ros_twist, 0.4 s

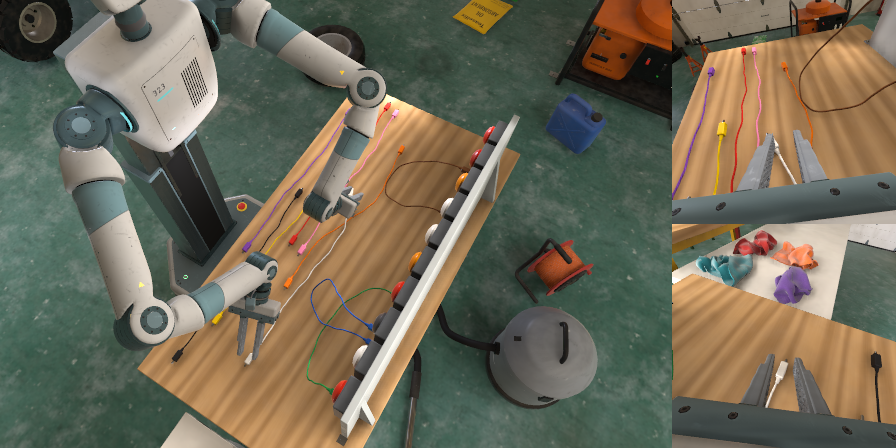R 511 -381 54, 19 -68 -71, -96 -26 0, 32. L 502 207 55, 3 71 -71, 100 -5 0, 32. Base. Camera 911 -521 1446, -26 38 -89, 85 52 -2

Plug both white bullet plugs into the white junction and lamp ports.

right_twist: {linear: {x: 0.002, y: -0.005, z: -0.074}, angular: {x: 0.00, y: 0.00, z: -0.04}}
right_gripper: {position: 0.032}
left_twist: {linear: {x: -0.048, y: 0.029, z: -0.063}, angular: {x: -0.02, y: -0.02, z: 0.46}}
left_gripper: {position: 0.032}
cmd_vel: {linear: {x: 0.000, y: 0.000}, angular: {z: 0.000}}
